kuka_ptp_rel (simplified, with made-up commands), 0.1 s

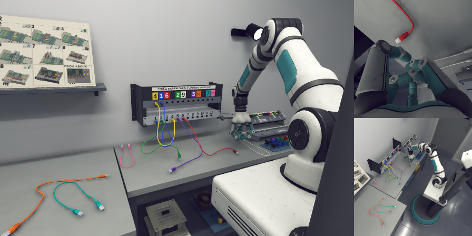R joints 26 42 87 -5 60 69, 562 -261 930, -18 0 -98, -4 -100 1, 22, tips 0 -19 133, -11 3 132, 11 16 133, -11 16 133, 20 7 95. Torso joints 703. Base. Camera -144 447 1308, 87 -40 -27, -41 -91 2

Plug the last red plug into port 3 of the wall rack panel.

GRIP(21.6)
SET_index({index_x -1.4, index_y 0.3, index_z -2.3})
